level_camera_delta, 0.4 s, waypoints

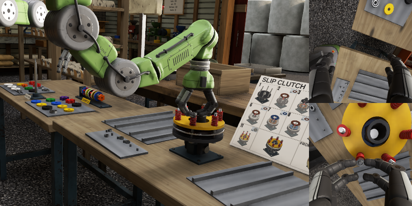R 145 272 1041, 0 100 -1, 98 0 20, 15, tips 18 -16 131, 18 15 131, -18 12 129, -18 -13 130. L -358 215 1568, 0 100 0, 56 0 83, 126, tips 19 74 147, 18 -74 147, -18 -74 146, -18 74 147. Base. Camera 1250, 1 22 98, 100 -6 0

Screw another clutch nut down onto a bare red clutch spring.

R509501504500436500506t500497500i500503500m500504500r500497500 L500500500t500499501i500501500m500500500r500501499 B500500500
